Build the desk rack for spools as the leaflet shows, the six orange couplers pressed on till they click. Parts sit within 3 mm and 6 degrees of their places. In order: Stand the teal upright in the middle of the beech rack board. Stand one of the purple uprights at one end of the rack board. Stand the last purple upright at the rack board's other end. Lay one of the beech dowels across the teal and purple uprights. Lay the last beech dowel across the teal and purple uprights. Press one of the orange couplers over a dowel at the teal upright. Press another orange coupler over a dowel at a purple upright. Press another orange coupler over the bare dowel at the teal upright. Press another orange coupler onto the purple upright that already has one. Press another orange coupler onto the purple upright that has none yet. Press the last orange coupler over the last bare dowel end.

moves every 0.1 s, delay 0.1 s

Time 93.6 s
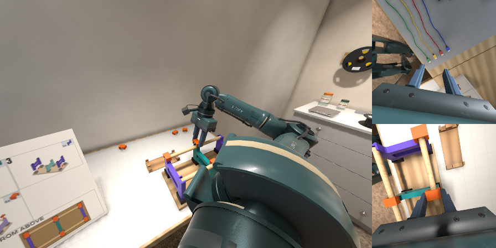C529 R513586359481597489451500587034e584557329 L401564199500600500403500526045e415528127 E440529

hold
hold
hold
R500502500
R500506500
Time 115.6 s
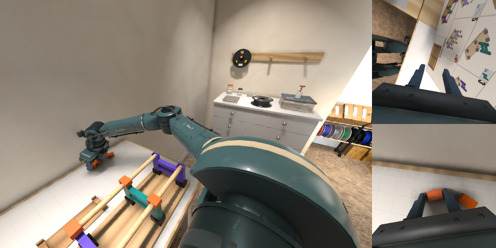C529 R391615355458591506514500599045e487551348 L401564199500600500403500526045e415528127 E440529

R500500500500500500460
R500500500500500500460
R500500500500500500460
R500500500500500500465
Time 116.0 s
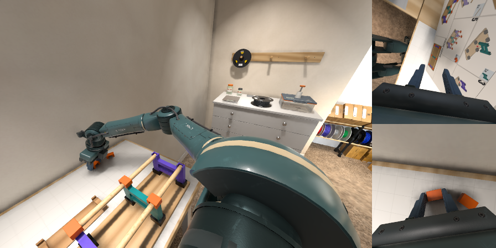C529 R391615355458591506514500599034e487551347 L401564199500600500403500526045e415528127 E440529

hold
hold
R507491499501498500500
R517481496501495499500
R532474493500490498500
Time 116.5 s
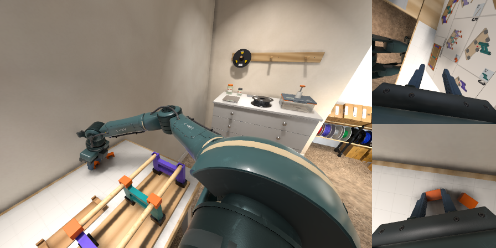C529 R394612355458591506512499599034e492548350 L401564199500600500403500526045e415528127 E440529

R545473489500485497500
R554473487500481496500
R556474486499481496500
R556475485499481497500e552490508
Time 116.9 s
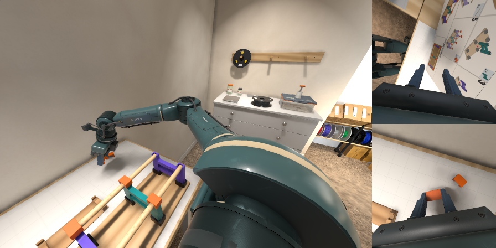C529 R413600350461592497489498599034e512543356 L401564199500600500403500526045e415528127 E440529

R557475485499480498500e552492504
R558476485499480498500e550494500
R557478486499480498500
R557477486499480499500
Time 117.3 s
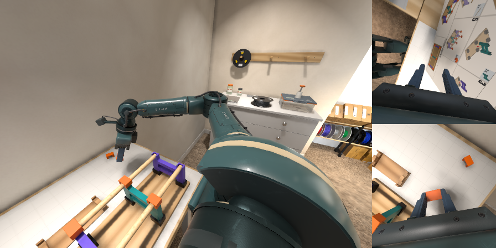C529 R438589344466593486461499592034e534541357 L401564199500600500403500526045e415528127 E440529

R559477485499480500500
R559479485498480500500
R559480485498480500500
R559482485498480501500
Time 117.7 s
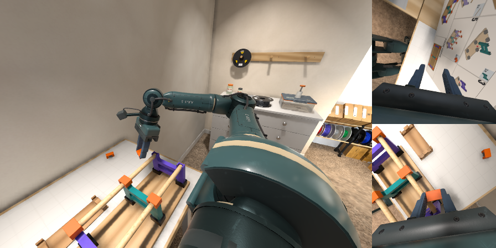C529 R461581338470593477439500579034e551542353 L401564199500600500403500526045e415528127 E440529

R560485485497480501500
R560493486497481501500
R553503487497483502500e538514470
R534513491498489501500e525512478
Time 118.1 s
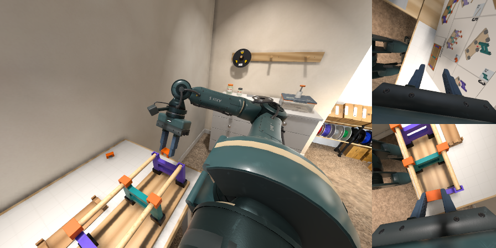C529 R490576331477591466417500556034e575549339 L401564199500600500403500526045e415528127 E440529

R515519496499495500500
R504514500
hold
hold
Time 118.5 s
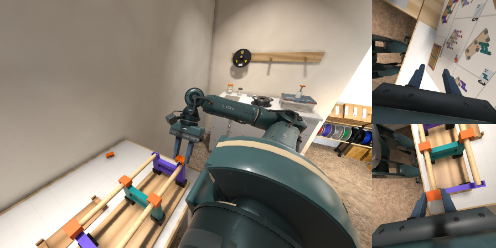C529 R496582329479591463413500549034e579551336 L401564199500600500403500526045e415528127 E440529

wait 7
R500500501
hold
R500500500
hold
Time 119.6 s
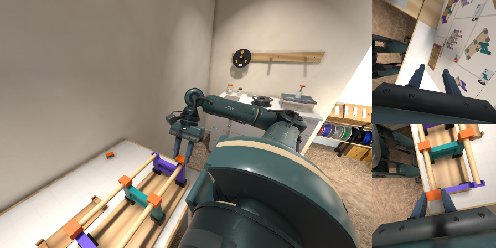C529 R496582330479591463413500549034e579551336 L401564199500600500403500526045e415528127 E440529

hold
R500504499
R500508499
R500510499
R499509500
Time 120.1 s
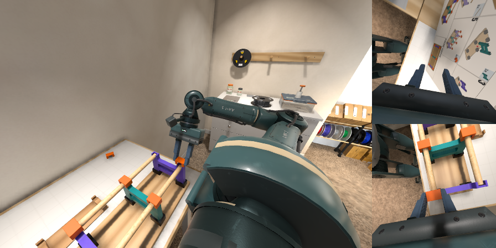C529 R496584329479591463413500549034e579550335 L401564199500600500403500526045e415528127 E440529

R500506500500500499500
hold
hold
hold
R500502500
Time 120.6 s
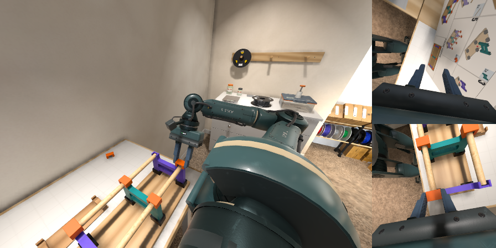C529 R496586329480591463413501549034e579550336 L401564199500600500403500526045e415528127 E440529

R500505500
R500508500
R501510500
R501510500500500499500
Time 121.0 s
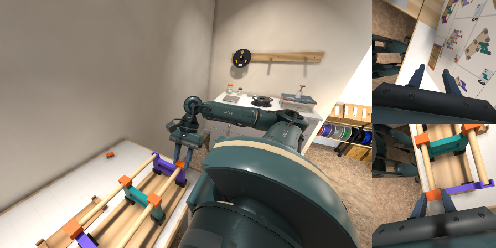C529 R496588329480591463413500549034e579550335 L401564199500600500403500526045e415528127 E440529

R502513500
R502514500
hold
hold
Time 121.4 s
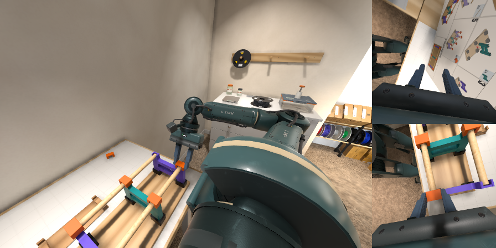C529 R496588330479590463413500549034e580550335 L401564199500600500403500526045e415528128 E440529

R501510500
R501506500
R500503500501500499500
R500500500
R500498500
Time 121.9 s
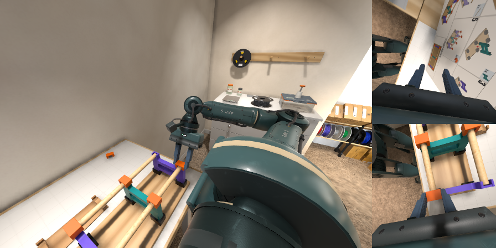C529 R496588330480591463413500549034e580550335 L401564199500600500403500526045e415528127 E440529

R500497500500500500500
R500497500
hold
hold
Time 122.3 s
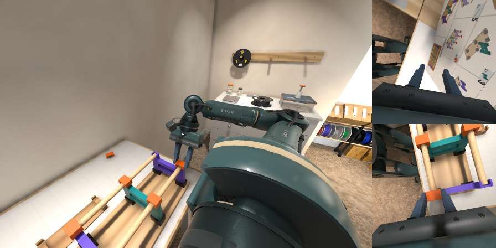C529 R496587329480591464413500549034e579550335 L401564199500600500403500526045e415528127 E440529

hold
hold
R500498500
R500496500
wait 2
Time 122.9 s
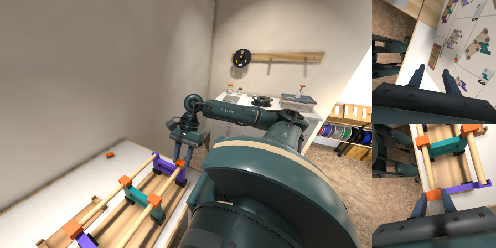C529 R496586329480591464413500549034e579550335 L401564199500600500403500526045e415528127 E440529

hold
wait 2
R500494500
R500490499
R500492499
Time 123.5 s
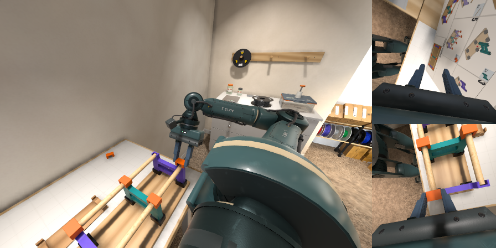C529 R496584329480591464413500550034e579550336 L401564199500600500403500526045e415528127 E440529

hold
hold
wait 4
R500503500
R499506500
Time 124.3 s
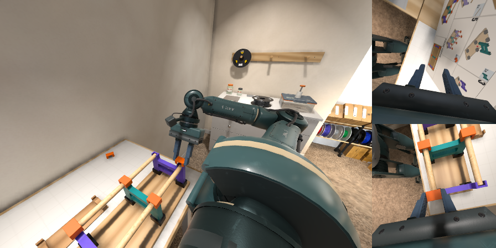C529 R496583329480591464413500549034e579550336 L401564199500600500403500526045e415528127 E440529

R500507500e501504499
R500506500
R500503500
hold
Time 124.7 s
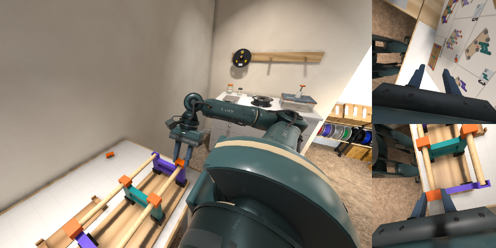C529 R496586329480591463413500549034e579550336 L401564199500600500403500526045e415528127 E440529

hold
R500503500
R500506500
R501509500
R501511500
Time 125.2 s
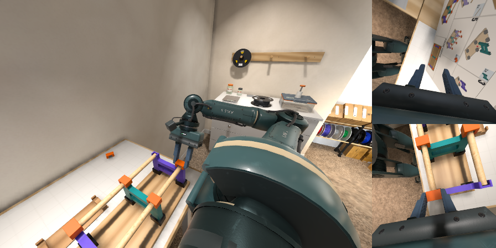C529 R496587329480591464413500549034e580550335 L401564199500600500403500526045e415528127 E440529

R501513500500500499500
R502517500
R502518500500500497500
hold
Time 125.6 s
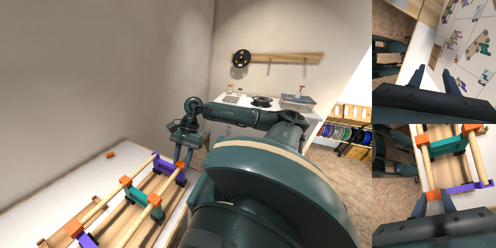C529 R496588330479590463413499549034e580550335 L401564199500600500403500526045e415528128 E440529

hold
R501512499500500498500
R501507499
R500503499500500499500
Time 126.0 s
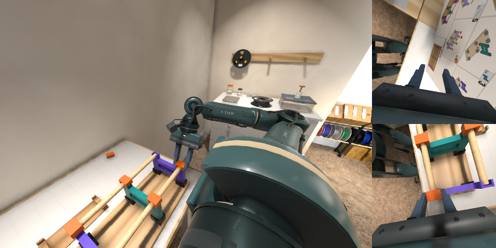C529 R496588330479591463413500549034e580550335 L401564199500600500403500526045e415528128 E440529

R500500499
R500498499
R500496499
hold
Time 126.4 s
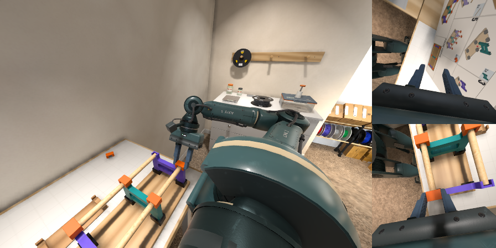C529 R496587329480591463413500549034e579550335 L401563199500600500403500526045e415528127 E440529

hold
hold
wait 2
R500502500
R500504500500500500511
